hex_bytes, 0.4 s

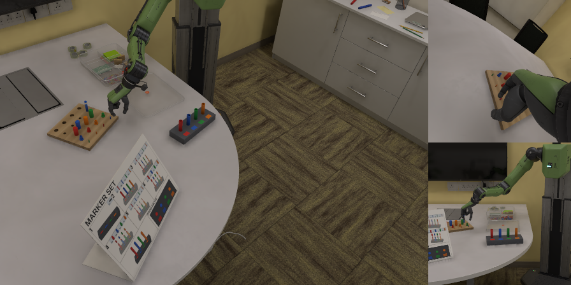R -331 1137 1306, 0 100 1, -89 1 -46, 18, tips 15 24 125, 15 71 125, 6 43 74, -10 40 66. Base. Camera 1247, 6 70 71, 100 -8 0

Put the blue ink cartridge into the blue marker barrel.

77EAFB84980F80B9CDCEB800800800800800800800800800800800800800800800
